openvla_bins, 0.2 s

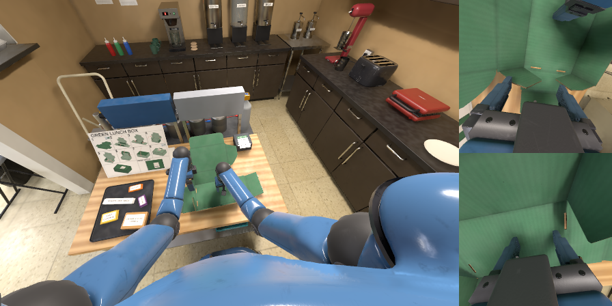R -32 217 947, 0 61 79, 98 -17 13, 69. L -218 163 878, 3 71 71, 22 69 -69, 94. Base. Camera 897, 0 -61 -79

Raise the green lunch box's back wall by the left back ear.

128 128 128 128 128 128 189 131 140 116 120 130 128 255 128 128 128
